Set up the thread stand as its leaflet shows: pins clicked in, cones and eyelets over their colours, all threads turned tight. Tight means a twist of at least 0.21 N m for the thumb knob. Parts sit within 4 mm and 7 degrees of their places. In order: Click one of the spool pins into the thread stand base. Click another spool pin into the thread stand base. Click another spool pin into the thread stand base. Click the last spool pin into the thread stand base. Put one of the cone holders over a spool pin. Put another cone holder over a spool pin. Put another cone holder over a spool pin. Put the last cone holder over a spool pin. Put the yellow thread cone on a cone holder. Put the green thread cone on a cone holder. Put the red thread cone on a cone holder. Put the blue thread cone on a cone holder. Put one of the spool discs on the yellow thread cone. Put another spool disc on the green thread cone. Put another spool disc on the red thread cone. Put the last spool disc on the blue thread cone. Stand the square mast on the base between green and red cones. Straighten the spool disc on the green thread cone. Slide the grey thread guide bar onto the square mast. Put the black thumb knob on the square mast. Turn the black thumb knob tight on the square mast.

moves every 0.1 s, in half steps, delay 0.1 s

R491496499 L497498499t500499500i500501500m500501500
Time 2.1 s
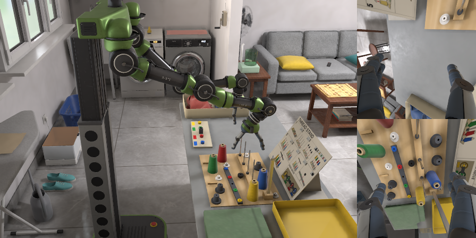C527 R588733630500600500600500502126t500425646i512574647m488574647e525646616 L600732715548588501412548498126t500575645i512426647m488426647e502678713

R495496498501498497500e499504498 L494498502501502497500t500491500i500509500m500509500
R504496499506496494500 L489496506502506495500t500488500i500512500m500512500
R516498499512490485500 L479496518506516492500t500489500i500511500m500511500
R531496498517486477500 L469494527509524489500t500489500i500511500m500511500
R537496496520480472500 L460492537511532488500t500489500i500511500m500511500
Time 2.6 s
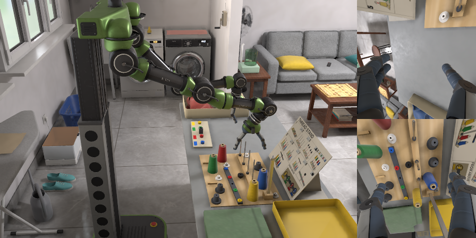C527 R591733630505600504600495505126t500425646i512574647m488574647e525649616 L598732717551586500414551504106t500562646i512439647m488439647e499680713

R540490495521478469500 L454490543513536489500t500489500i500511500m500511500
R538486493521476468500 L450490547516538492500t500489500i500511500m500511500
R533480493520474466500 L450490547518538496500t500489500i500511500m500511500
R526476491518474466500 L452490546519538500500t500489500i500511500m500511500
R520470489515472465500 L452488546520538504500t500489500i500512500m500512500
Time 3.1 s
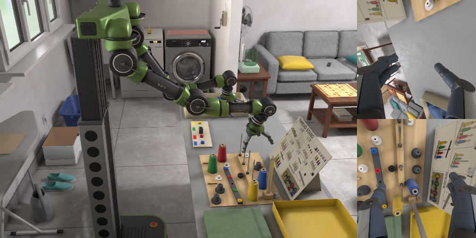C527 R601730630525594522593470520126t500425646i512574647m488574647e518661611 L589730726555583494422554532071t500545646i512456647m488456647e487688716

R513466487514472466500 L452490546521538505500t500489500i500512500m500512500
R504462488511472464500 L451490549520538508500t500488500i500512500m500512500
R497458486511472464500 L453488548518538511500t500488500i500512500m500512500
R488454485509472463500 L452488546520536514500t500487500i500513500m500513500
R481450483507470464500 L452488546520536516500t500493498i500505499m500505499
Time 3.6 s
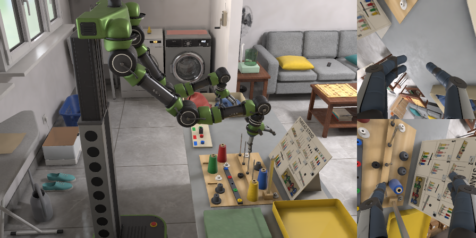C527 R603722628542583538577445534126t500425646i512574647m488574647e508674607 L579728737548587491433543561036t500527646i512474647m488474647e481692718

R475446481503470465500 L454490545519534519500t500478491i500517494m500517494
R466444480501470466500 L454490545517534519500t500494499i500505499m500505499
R458442483498472465500 L456490545516532522500t500483493i500514495m500515495
R452440483498472465500 L455488543517532524500t500507503i500496502m500496502
R445438481496472463500 L457488542515530526500t500509504i500495503m500495503
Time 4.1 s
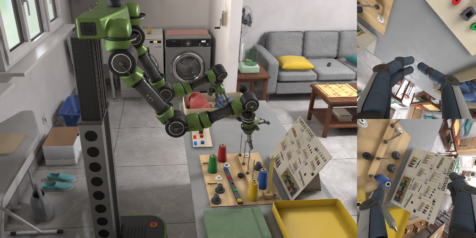C527 R598712624552571548553429546126t500425646i512574647m488574647e496685603 L570726746535593492445527579006t500510642i512487644m488487644e478693720

R437436482494470464500 L457490542514530529500
R430434482490472465500 L459492541512530530500
R424434482488472466500 L461496539512528530500
R419432481488472466500 L462502538510526530500i500499500m500499500
R411432482486472465500 L470512529509520526500
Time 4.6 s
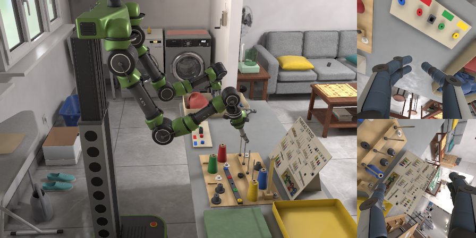C527 R583696620558558557519422560126t500425646i512574647m488574647e481693601 L560725756511599497463507593019t500519646i512483647m488483647e479693721

R406432484484474465500 L479522520505514520500
R402434485482476466500 L489522510
R400434486481476469500 L495514504501502504500
R411444488482480472500
R431456490487486479500 L497500499
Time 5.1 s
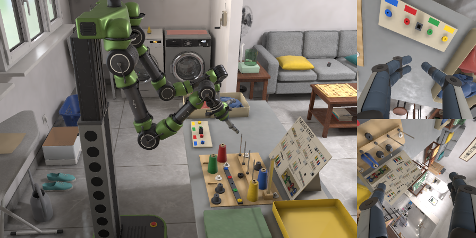C527 R563681617560551561487430571126t500425646i512574647m488574647e465699600 L556729760500600500470500595020t500519646i512482647m488482647e480692722

R456474494492490488500
hold
R491496499499498498500
hold
hold
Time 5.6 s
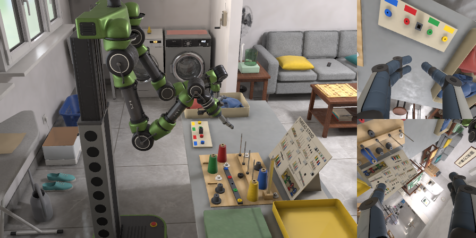C527 R556677616561550562478435573126t500425646i512574647m488574647e459701600 L556729760500600500470500595020t500519646i512482647m488482647e480692722

hold
hold
hold
R496498499 L496496499
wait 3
L497498499 B500499499
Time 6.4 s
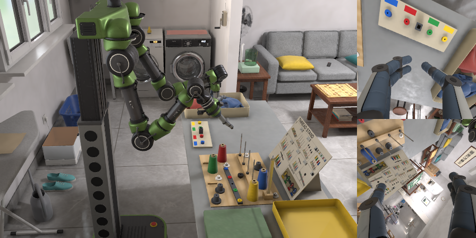C527 R555677616561550562478435573126t500425646i512574647m488574647e458701600 L556729760500600500470500595020t500519646i512482647m488482647e480692722

B501496492
B503491479
B506484464
B508477450
B509472440
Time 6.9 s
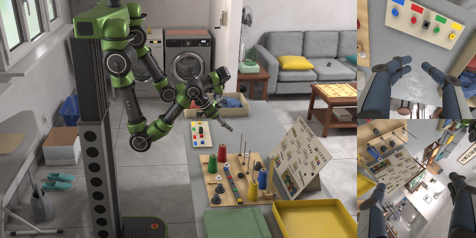C527 R554677607564550558482436574126t500425646i512574647m488574647e457701594 L563729749500600499476501597020t500519646i512482647m488482647e485692715

B510468432
B510466427
B510465424
B510466426
B510468430
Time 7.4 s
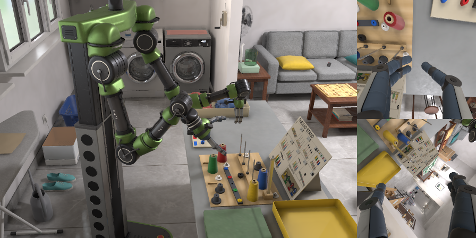C527 R542677556577550541501435576126t500425646i512574647m488574647e444701570 L586729692500600500500500600020t500519646i512482647m488482647e501692680

B508471437
B507476446
B506481458
B505488472
B502494487
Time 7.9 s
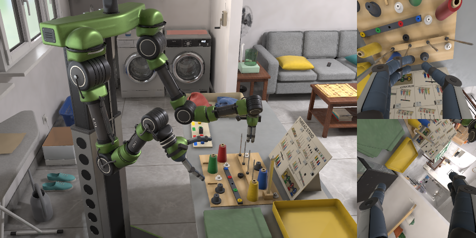C527 R521677517584549524518435574126t500425646i512574647m488574647e429701552 L593728641500600501522500598020t500519646i512482647m488482647e509692648

hold
hold
hold
hold
hold
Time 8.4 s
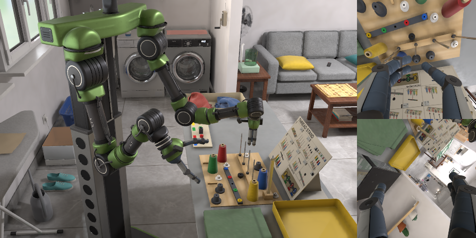C527 R519677515584550521519435574126t500425646i512574647m488574647e427701551 L594729637500600500524500597020t500519646i512482647m488482647e509692644

L497510492
L497522492
L498532494
L499532496
L497522499
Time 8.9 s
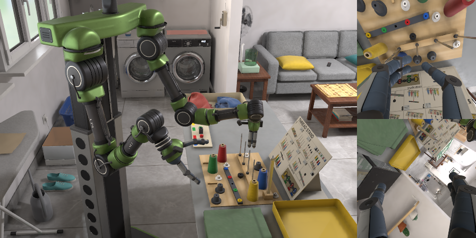C527 R519677514584549521519435574126t500425646i512574647m488574647e427701550 L594732635500600500524500597020t500519646i512482647m488482647e509692644

L497512499
hold
hold
hold
hold
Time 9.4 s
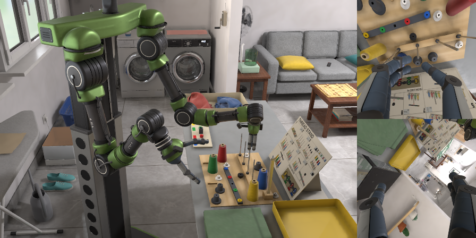C527 R519677514584550521519435574126t500425646i512574647m488574647e427701551 L594735635500600500524500597020t500519646i512482647m488482647e508693644

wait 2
L498510505
L498526507
L498554507
L498578505
L497596503
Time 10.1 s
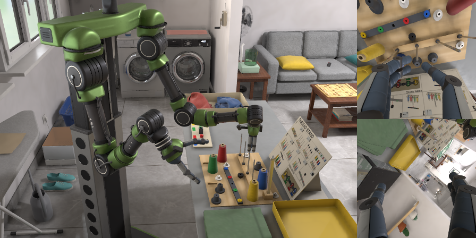C527 R519677514584550521519435574126t500425646i512574647m488574647e427701551 L594739636500600500524500597020t500519646i512482647m488482647e508693644

L498602501
L498592501
L497576499
L496554499
L496536501
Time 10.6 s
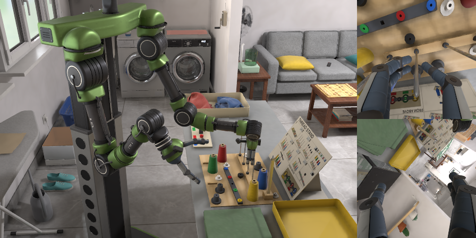C527 R519677514584550521519435574126t500425646i512574647m488574647e427701551 L594759636499600500524500597020t500519646i512482647m488482647e508693644

L498518501
hold
hold
hold
Lt500496500i500505500m500505500
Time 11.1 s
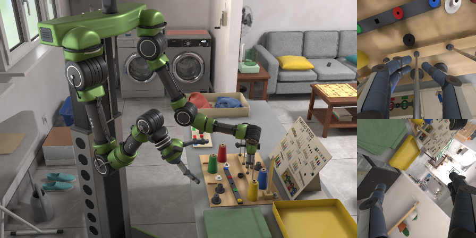C527 R519677514584549521519435574126t500425646i512574647m488574647e427701551 L594764636500600500524500597020t500519646i512482647m488482647e508692644

Lt500495500
Lt500495500i500506500m500506500
Lt500495500i500506500m500506500
Lt500495500i500506500m500506500
Lt500495500i500506500m500506500
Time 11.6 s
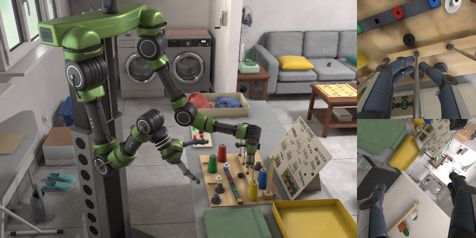C527 R519677514584549521519435574126t500425646i512574647m488574647e427701551 L594764636500600500524500597006t500513646i512489647m488489647e509692644

Lt500495500i500506500m500506500
Li500502499m500502499
Lt500497498i500504498m500502498
Lt500495497i500506497m500503498
Lt500493496i500508497m500505498
hold
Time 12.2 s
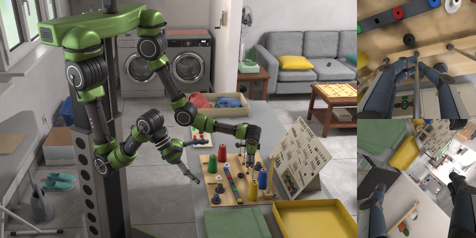C527 R519677514584549521519435574126t500425646i512574647m488574647e427701551 L594764636500600500524500597000t500508645i512492647m488496645e509692644

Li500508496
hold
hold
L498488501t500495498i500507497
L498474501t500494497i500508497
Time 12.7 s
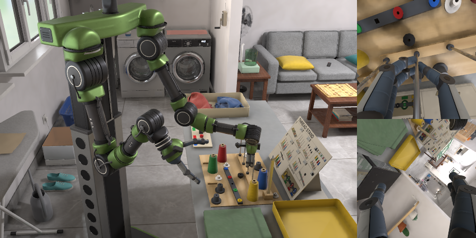C527 R519677514584549521519435574126t500425646i512574647m488574647e427701551 L594764636500600500524500597000t500507645i512492647m488498645e508692644

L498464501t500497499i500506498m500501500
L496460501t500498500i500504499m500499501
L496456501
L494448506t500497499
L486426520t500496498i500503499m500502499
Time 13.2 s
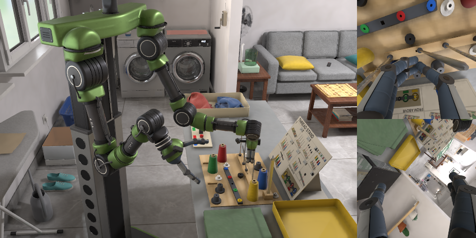C527 R519677514584549521519435574126t500425646i512574647m488574647e427701551 L594756636500600500524500597000t500507645i512495646m488496646e507693645

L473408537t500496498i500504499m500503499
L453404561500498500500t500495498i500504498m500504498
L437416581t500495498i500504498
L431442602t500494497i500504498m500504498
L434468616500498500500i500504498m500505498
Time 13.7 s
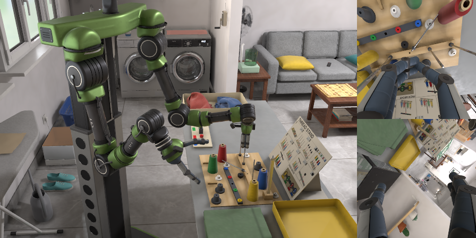C527 R519677514584549521519435574126t500425646i512574647m488574647e427701551 L586738647500600500523500597000t500505644i512497646m488497645e500697649

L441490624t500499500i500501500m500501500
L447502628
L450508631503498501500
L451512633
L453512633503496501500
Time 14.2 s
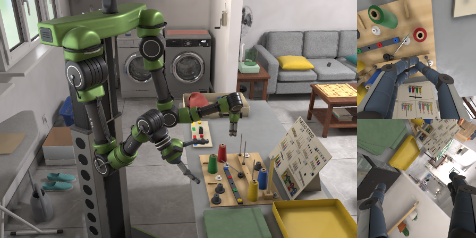C527 R519677514584549521519435574126t500425646i512574647m488574647e427701550 L574737674500600499522500597000t500506645i512496646m488497646e487701656

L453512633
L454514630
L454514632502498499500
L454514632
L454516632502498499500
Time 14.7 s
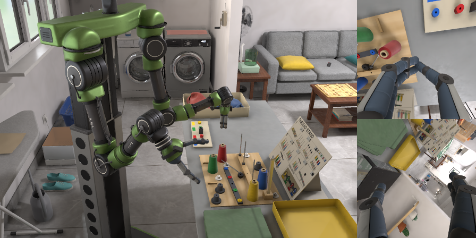C527 R519677514584549521519435574126t500425646i512574647m488574647e427701550 L565740703500600500520500598000t500506645i512496646m488497646e481701660

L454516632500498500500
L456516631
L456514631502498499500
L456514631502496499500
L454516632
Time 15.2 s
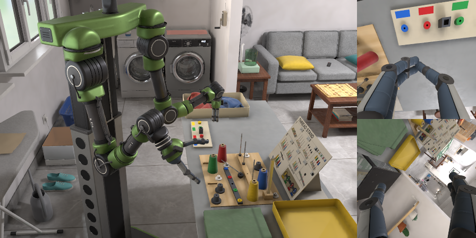C527 R519677514584550521519435574126t500425646i512574647m488574647e427701550 L556744732500600499519501598000t500506645i512496646m488497646e482701666

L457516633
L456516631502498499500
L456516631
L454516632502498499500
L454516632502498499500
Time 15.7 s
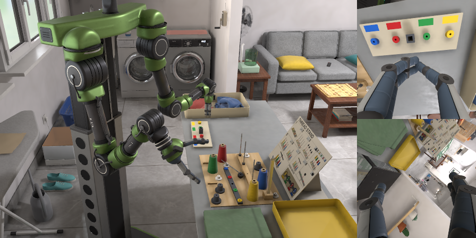C527 R519677515584550521519435574126t500425646i512574647m488574647e427701550 L547748761500600499517501598000t500506645i512496646m488497646e487698677

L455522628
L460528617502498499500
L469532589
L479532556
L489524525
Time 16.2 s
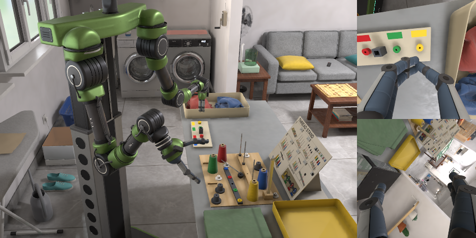C527 R519677515584550521519435574126t500425646i512574647m488574647e427701550 L539754786500600499516501599000t500506645i512496646m488497646e491691694

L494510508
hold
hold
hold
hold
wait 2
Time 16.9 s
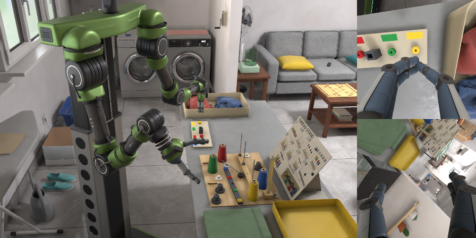C527 R519677515584550521519435574126t500425646i512574647m488574647e427701550 L538756788500600500516500599000t500506645i512496646m488497646e492690697

hold
L499494490
L501488478
L503478459
L503470448
L504472450
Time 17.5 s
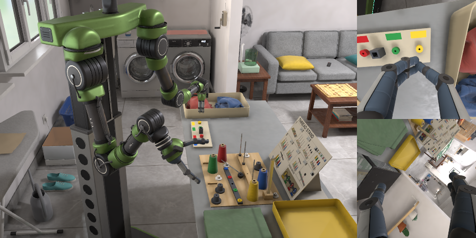C527 R519677515584550521519435574126t500425646i512574647m488574647e427701550 L539755785500600500516500599000t500506645i512496646m488497646e491692694

L503478461
L501488478
L499494490
hold
hold
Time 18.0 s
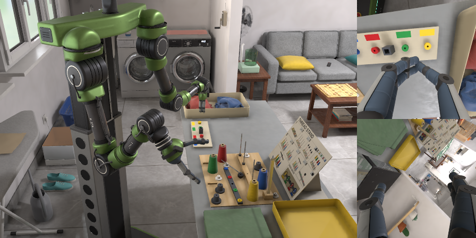C527 R519677515584550521519435574126t500425646i512574647m488574647e427701550 L540751777500600500516500599000t500506645i512496646m488497646e489695688

hold
Li500501500m500501500
Lt500508503i500491503m500491503
Lt500526507i500474507m500474507
Lt500548506i500448505m500453506
Lt500556499i500447500m500441498
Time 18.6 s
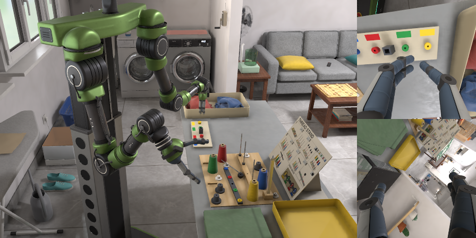C527 R519677515584550521519435574126t500425646i512574647m488574647e427701550 L540751777500600500516500599025t500522650i512480652m488480652e489695688

Lt500537496i500463496
Lt500524493i500478494m500474493
Li500486495
hold
L497496499t500498499i500500498m500502499
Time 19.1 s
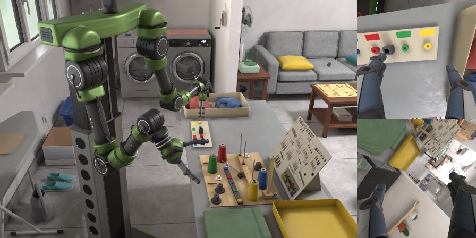C527 R519677515584550521519435574126t500425646i512574647m488574647e427701550 L540751777500600500516500599126t500573646i512429648m488427647e489695688

L497482499t500488500i500510499m500511500
L497464492t500488500i500511500m500512500
L497438473500502500500t500489500i500511500m500511500
L497418448501506502500t500489500i500511500m500511500
L497416418501510502500t500489500i500511500m500511500
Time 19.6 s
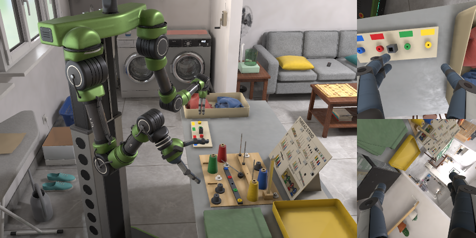C527 R519677515584550521519435574126t500425646i512574647m488574647e427701550 L540744775500600500517500599101t500560646i512441647m488441647e489695687

L496430396501514502500t500489500i500511500m500511500
L497448380501516502500t500489497i500511498m500511498
L497462374501518502500t500489492i500511493m500511493
L498476370499518503500t500487486i500512487m500512487
L497484368499518503500t500488487i500512486m500512486
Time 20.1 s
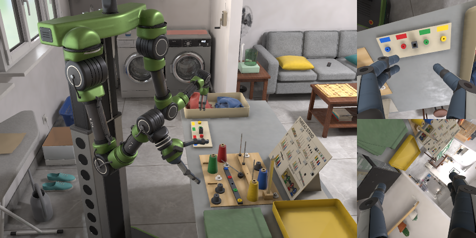C527 R519677514584550521519435574126t500425646i512574647m488574647e427701550 L540731752499600502527499596064t500541640i512460642m488460642e482700673

L496490366499518503500t500489492i500511491m500511491
L496494366501518502500t500489496i500511496m500510496
L498498365501518504500t500491499i500510499m500509499
L499500367501518504500t500491500i500509500m500509500
L501500368499518503500t500497499i500502499m500503499
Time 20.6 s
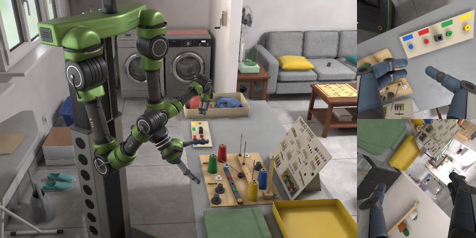C527 R519677514584550521519435574126t500425646i512574647m488574647e427701550 L539730723497600503540498592030t500524630i512477631m488477631e470702658

L501500368499518503500t500497500i500503500m500503500
L505500367499518503500i500501500
L506502369499518503500t500497499i500503499m500503499
L510502368499518503500t500499500i500501500m500501500
L514504368499518503500t500498499i500502499m500502499
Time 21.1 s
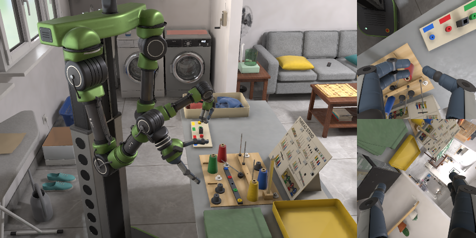C527 R519677514584550521519435574126t500425646i512574647m488574647e427701550 L540730694495600505552499585021t500519629i512481630m488481630e456701652

L523506369501520502500t500498500i500503500m500503500
L533508374501520502500t500499500i500501500m500501500
L551514385499520503500t500497499i500502500m500502500
L573522399499518503500t500499500i500500501m500501500
L590534416499518503500t500498499i500502499m500502499
